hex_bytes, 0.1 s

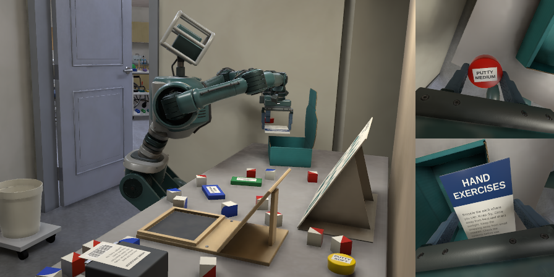R 312 309 1861, 0 100 -1, -100 0 9, 104. L 307 312 2114, 0 100 0, -10 0 -100, 59. Base. Camera 1218, 1 19 98, 100 -3 0

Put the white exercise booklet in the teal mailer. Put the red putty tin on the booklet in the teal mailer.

8008008008008008001F580080080080080080085282D8677F4
